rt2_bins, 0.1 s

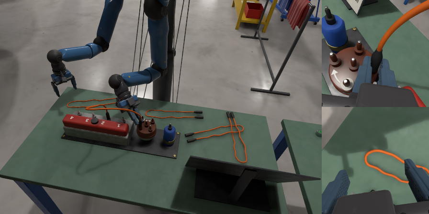R 554 -5 102, 1 1 -100, -98 -21 -1, 94. L 319 467 154, -10 81 -58, 99 13 1, 16. Base. Camera 618 1104 930, -40 -60 -70, -85 53 3

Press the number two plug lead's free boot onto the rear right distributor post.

0 128 128 128 128 128 128 0 128 128 125 128 128 128 255 128 128 128
